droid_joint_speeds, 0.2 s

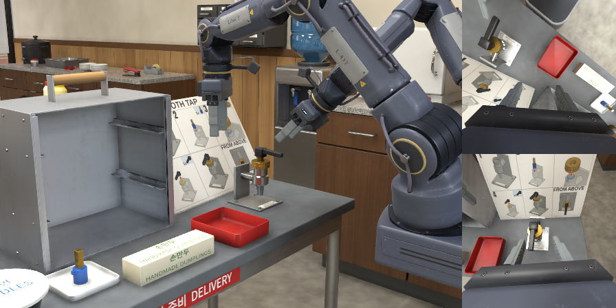R joints -11 39 32 115 77 -49 103, 503 14 198, 70 11 -71, 15 -99 0, 56. L joints -9 39 -4 68 -18 76 39, 566 203 235, -1 0 -100, -48 88 0, 68. Torso joints 467. Base. Camera -308 1131 486, 65 -72 -24, -74 -67 0

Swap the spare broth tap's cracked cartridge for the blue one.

[-0.40, 0.48, -0.13, -0.46, -0.02, -0.57, 0.44, 0.49, 0.00, 0.00, 0.00, 0.00, 0.00, 0.00, 0.00, 0.38, 0.000, 0.000, 0.000, 0.00]
